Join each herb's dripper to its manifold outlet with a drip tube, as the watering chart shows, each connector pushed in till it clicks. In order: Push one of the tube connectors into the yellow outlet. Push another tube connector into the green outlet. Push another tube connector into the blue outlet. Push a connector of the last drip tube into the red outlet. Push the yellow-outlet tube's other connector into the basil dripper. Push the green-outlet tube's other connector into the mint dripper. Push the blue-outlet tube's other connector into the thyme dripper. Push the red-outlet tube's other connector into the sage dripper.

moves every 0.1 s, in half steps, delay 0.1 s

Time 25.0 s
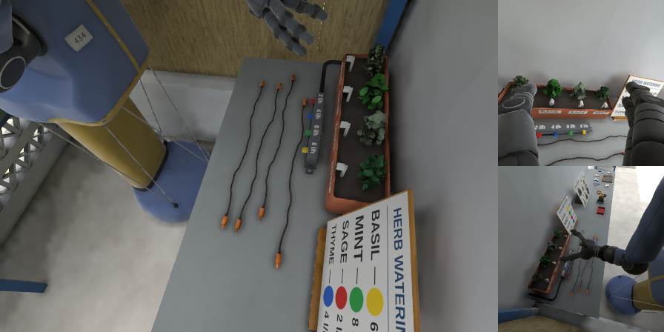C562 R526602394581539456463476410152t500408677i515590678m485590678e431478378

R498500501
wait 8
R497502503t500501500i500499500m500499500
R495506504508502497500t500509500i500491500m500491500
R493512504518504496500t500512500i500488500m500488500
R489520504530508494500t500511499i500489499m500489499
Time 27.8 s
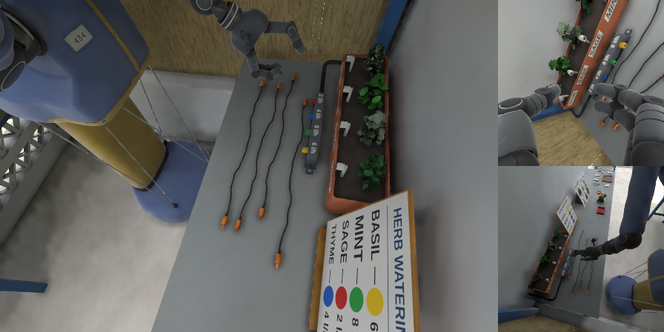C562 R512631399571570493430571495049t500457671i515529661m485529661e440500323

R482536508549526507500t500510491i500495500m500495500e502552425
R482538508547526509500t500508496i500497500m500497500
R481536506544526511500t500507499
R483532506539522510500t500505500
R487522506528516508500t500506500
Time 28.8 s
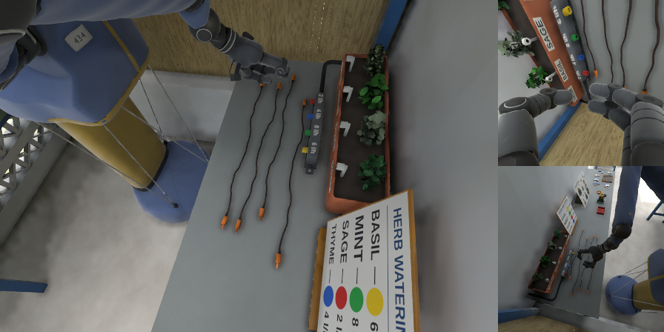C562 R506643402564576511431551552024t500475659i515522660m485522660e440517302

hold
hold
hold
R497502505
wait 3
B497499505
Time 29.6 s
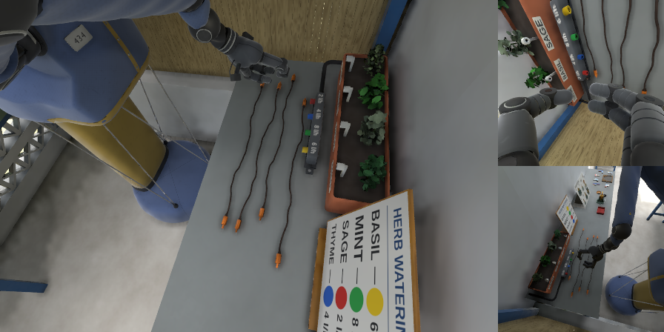C562 R505643402564576511431551552025t500476659i515523660m485523660e440517302

B490496519
B481491536
R495498504 B474488549
B471487554
B473489549
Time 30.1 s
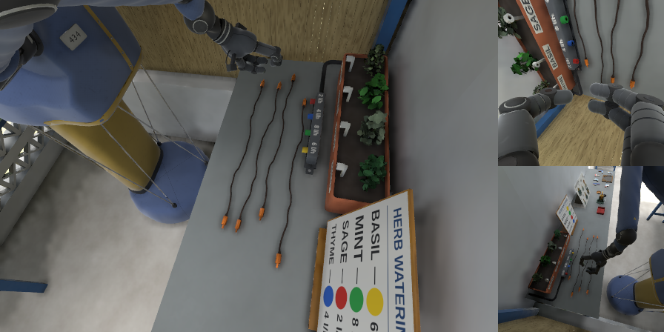C562 R498643421563576519426551544025t500475659i515523660m485523660e446517315

B481492536
B491496518
hold
hold
hold
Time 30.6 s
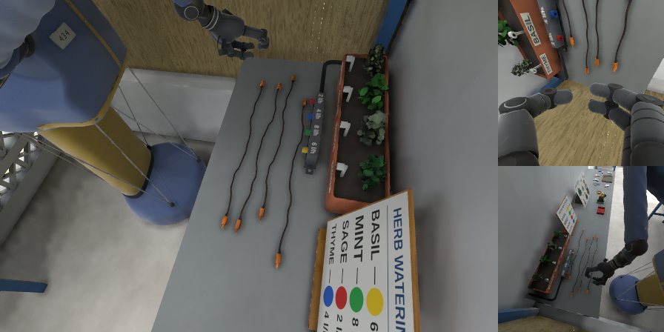C562 R492643434561576524422551537025t500476659i515523660m485523660e448517322

hold
hold
hold
R505506505497500508500
R515516508492500519500
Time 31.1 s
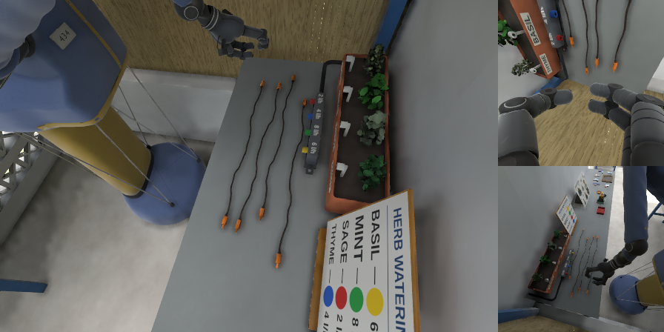C562 R492644434557579523420548536025t500476659i515523660m485523660e448517322

R530530515486500534500
R541542519479500547500
R547552521478500553500e537524574
R549558522478500555500e545534591
R545568519480500551500e548548599
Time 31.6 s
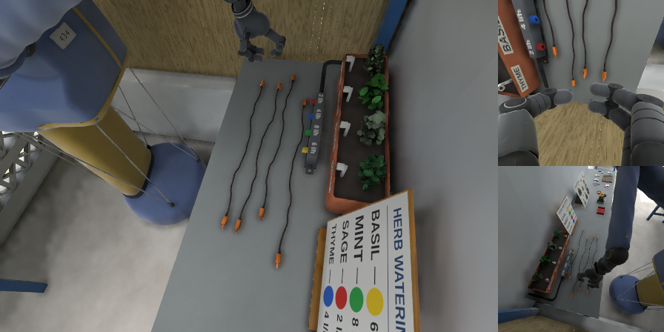C562 R502656438522597509407518531025t500476659i515523660m485523660e456523337

R534570518483500542500
R520558512489500525500
R507538505495502511500
R500518502
hold
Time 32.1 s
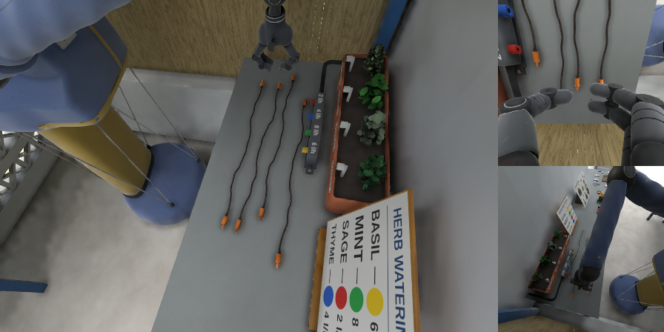C562 R507669440500600501405499530025t500476659i515523660m485523660e464533351

hold
hold
R500520500
R504540500498498500500
R508562501
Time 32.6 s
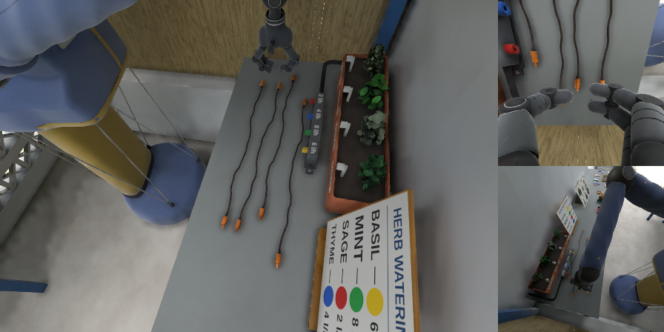C562 R507673440500600500405500530025t500476659i515523660m485523660e465536352

R508576501e518546518
R504576500500500498500
R502564500
R502544502
R500528500
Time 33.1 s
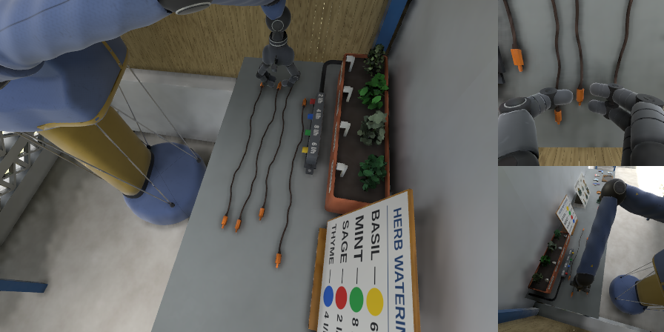C562 R509691440500600500404500530025t500476659i515523660m485523660e469547355

R498512500
hold
hold
hold
R498504502
R498508502
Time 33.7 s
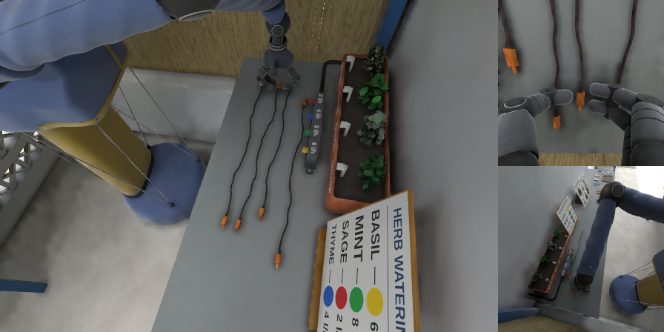C562 R509693440500600500404500530025t500476659i515523660m485523660e469549355

R498510502500502500500
R498510502
R498510500
R498508500
R498508502
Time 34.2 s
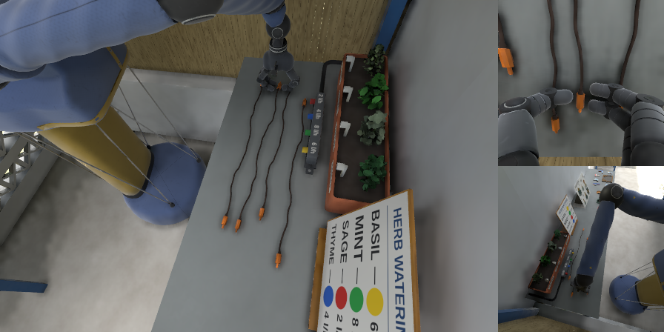C562 R509695440500600500405500530025t500476659i515523660m485523660e470551356

R498510502
R498510500
R498500502
hold
hold
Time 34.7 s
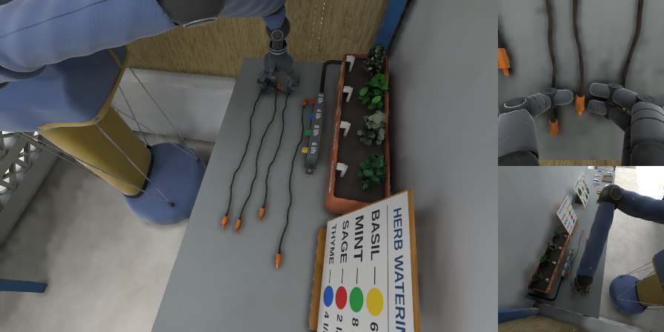C562 R509696440500600500405500530024t500476659i515523660m485523660e470551356

hold
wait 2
Rt500502499i500499500
R500496502t500506499i500495500m500495500
R500494502t500505500
R500494502t500504500i500495500m500495500
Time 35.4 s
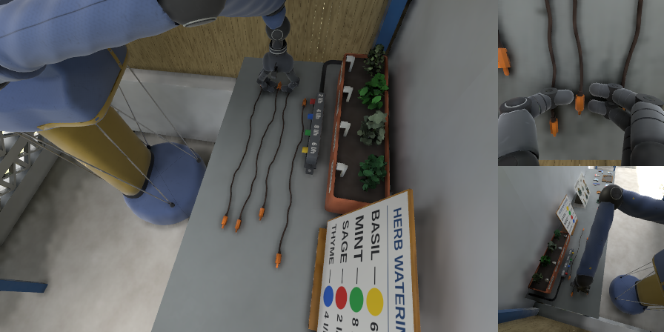C562 R509696440500600500405500530019t500479658i515520660m485521660e470551356

Rt500503500i500495500m500495500
Ri500495500m500495500
Rt500503500i500495500m500495500
Rt500503500i500495500m500495500
Rt500499500i500495500m500501500
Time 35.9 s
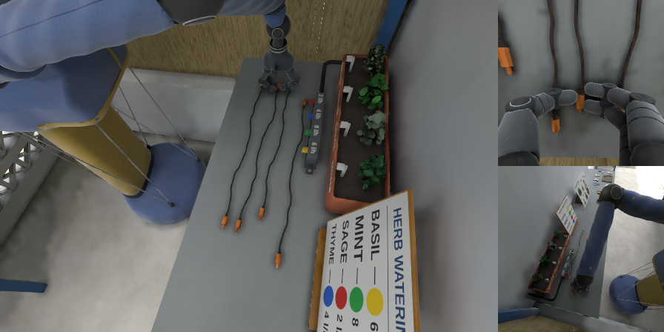C562 R509695440500600500405500530007t500483659i515512660m485514660e470551356

Ri500495500
Rt500501499i500499500m500498499
Rt500505498i500499498m500495498
hold
Rt500505498i500498498
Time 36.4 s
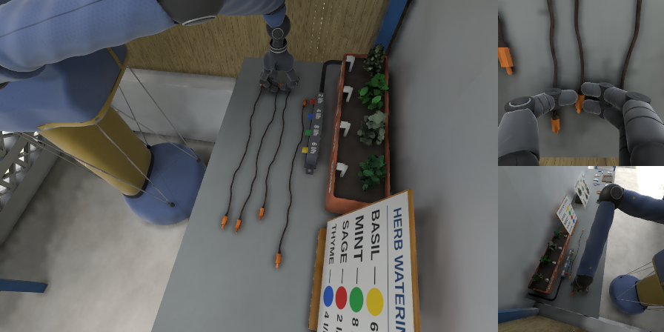C562 R509695440500600500405500530006t500483658i515510660m485513660e470551356

Rm500495499
Rt500506497i500496498m500495498
Rm500494498
R498498500
R498484500500500498500t500507496i500495497m500493497
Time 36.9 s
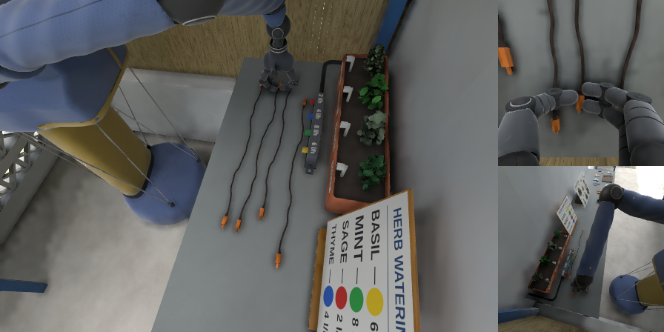C562 R509695440500600500405500530005t500484658i515510660m485513660e470551356

R498464498502502496500
R495436489506510483500t500508495i500494497
R491416475511518471500e470440421
R488416463516526462500t500509495m500492496e462440402
R485430457521532457500
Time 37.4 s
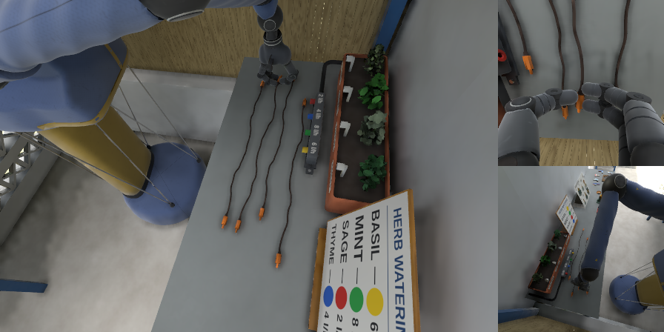C562 R509680436517599504409513540005t500484658i515510660m485513660e463538340

R484446452525534457500t500510494i500493496m500491495
R483456446527536458500
R483464438530538462500e466506403
R483468427532538466500e462510404
R482476416531540474500
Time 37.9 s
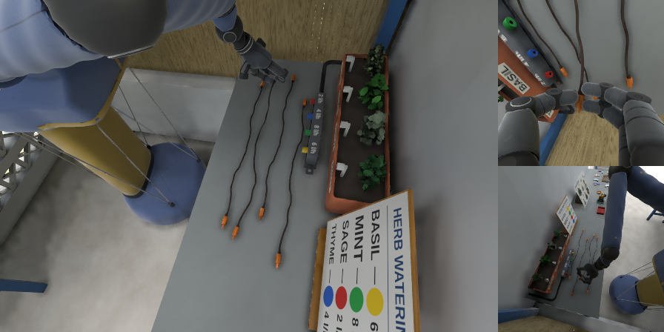C562 R506665421555582514438529573005t500484659i515510660m485513660e453536313

R483486407531542486500
R484498403528544501500e455520413
R484506403524544513500e452508421
R487512409521544526500e454502435
R490520417516542536500e462502448
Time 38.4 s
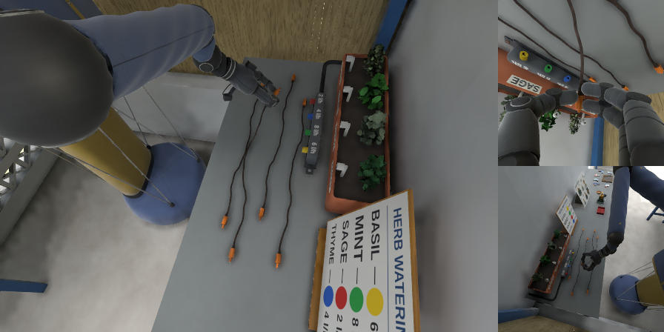C562 R502663395562578510473508596005t500484659i515510660m485513660e440540290

R494526428511540545500e474496465
R497532438510538549500e488500485
R503536443506538554500
R508542447502534554500
R517550456498530549500
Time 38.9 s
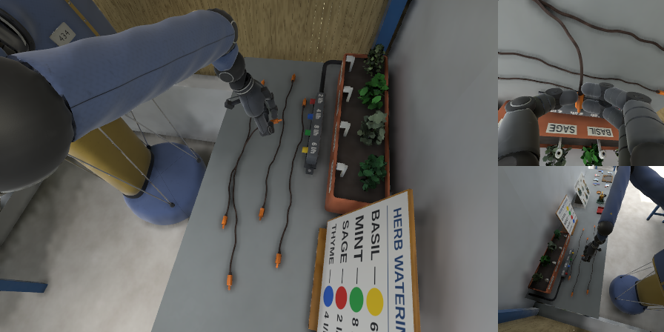C562 R500672376527596503510494599005t500484659i515510660m485513660e438542285

R526554463497526543500
R527544477497516529500e537526538
R523530487497506512500e523514525
R512514497
hold
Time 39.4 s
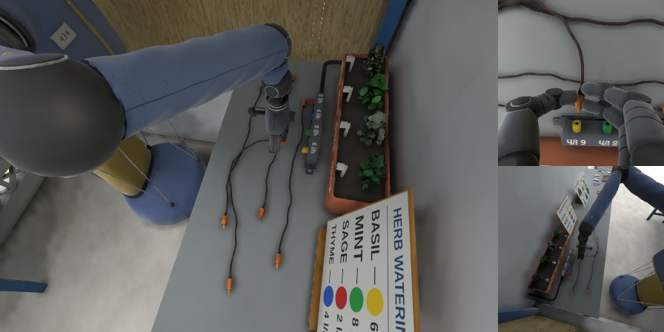C562 R506683368500600500526500596005t500484659i515510660m485513660e445548292

R498500502
hold
hold
R504502500
R512506497
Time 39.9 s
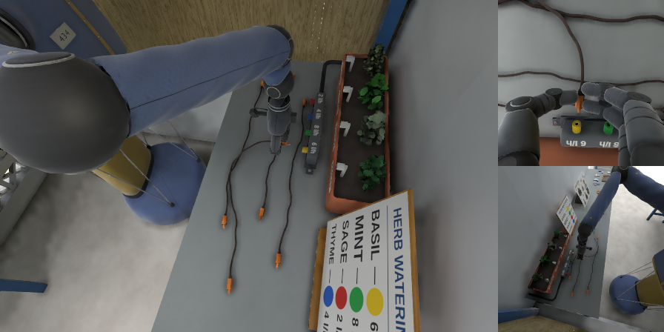C562 R506683368501600500526500597005t500484659i515510660m485513660e445548292

R521512493
R529516492
R524512495
R514508496
R506502499
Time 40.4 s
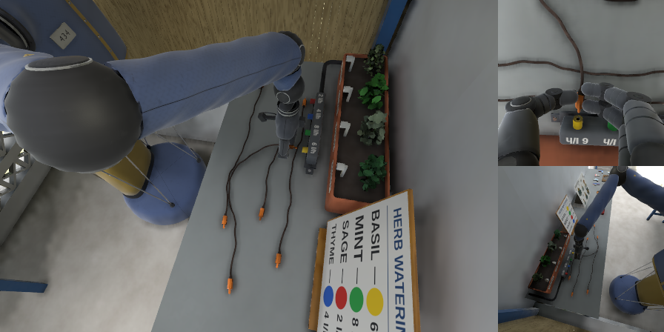C562 R512686366500600500526500597005t500484659i515510660m485513660e447551294

hold
hold
hold
R500500502t500514492i500490494m500488494
R504500500500498500500i500489494m500487494
R508502499t500515491m500487493
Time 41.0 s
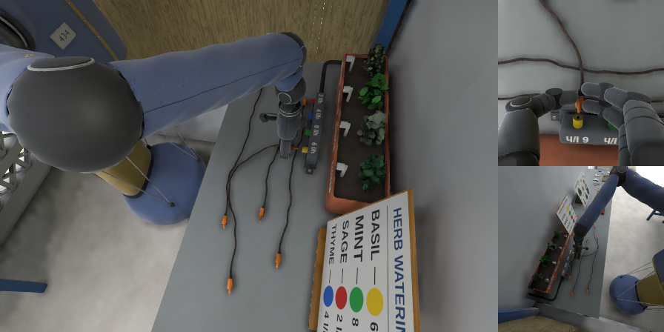C562 R513686365501600500526500597005t500484659i515510660m485513660e447551294

R508500499500498500500
R508500499
R510500499
R510500499
R508498499
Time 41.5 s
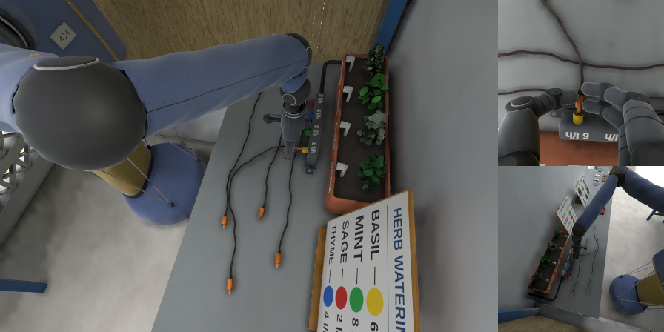C562 R516687365500600500525500597005t500484659i515510660m485513660e448551295

R508498499e503496506
R510500499
R514498498
R512498499
R514498498
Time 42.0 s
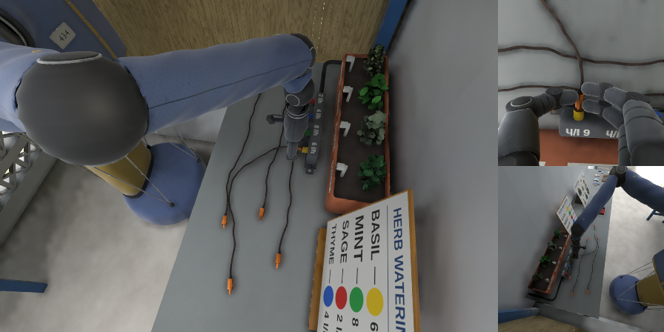C562 R518687364500600500525500597005t500484659i515510660m485513660e448551296

hold
hold
hold
R508498499
R510498499
R512498499
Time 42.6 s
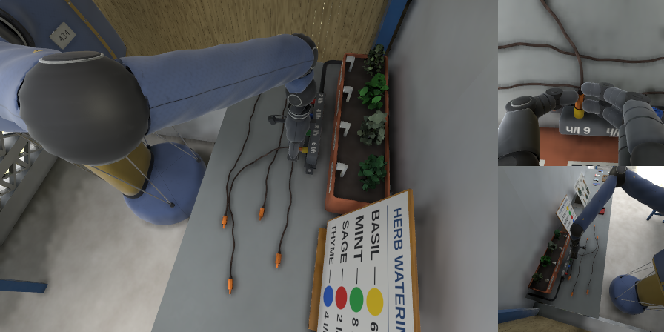C562 R519687364500600500524500597005t500484659i515509660m485513660e449551296

R514498498
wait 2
R504498502
R496498502
R494498503
hold
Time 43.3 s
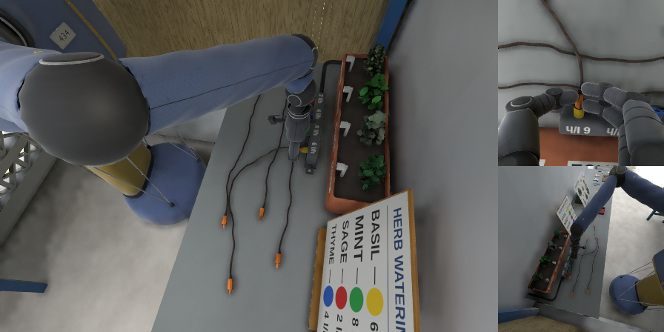C562 R519687364501600500525500597005t500484659i515509660m485513660e449551296

hold
Rt500514492i500491494m500488494
Rt500505496i500500497m500497497
R498498502t500495500i500509499m500506499
R498498502t500491501i500512500m500509499
Rt500490501i500513501m500510500
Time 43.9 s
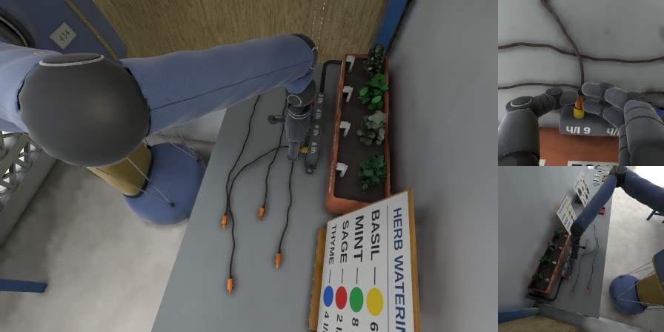C562 R519687364501600500525500597014t500480659i515516659m485517659e448551296

R498500502t500495500i500507501m500506501
Rt500499499
hold
hold
hold
R493482505500498498500
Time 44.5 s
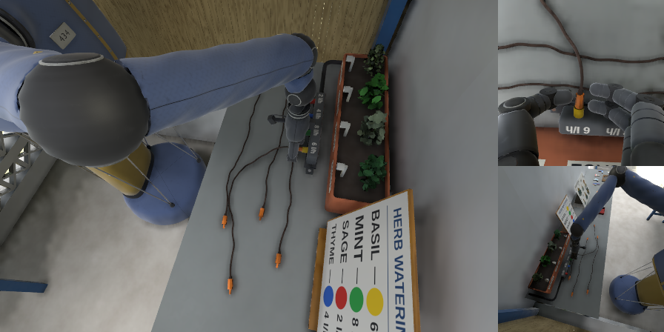C562 R519687364501600500525500597025t500476658i515523660m485523660e448551296

R485464512501496492500e484476488
R475446527502486480500e468460472
R467440542502476466500e457460459
R468446556499468456500e461468462
R471460564496464450500e473482473
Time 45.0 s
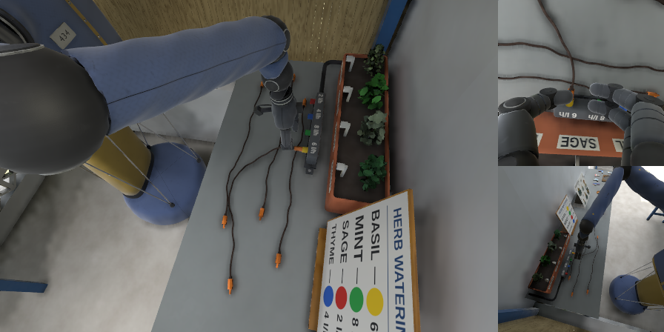C562 R513673372524597502507496600025t500476658i515523660m485523660e440542288

R478474571494462450500e489492489
R483480577492462451500e505500507
R488486584488460453500e521506526
R495490591485458457500e533510540
R504494600480458466500e545510561
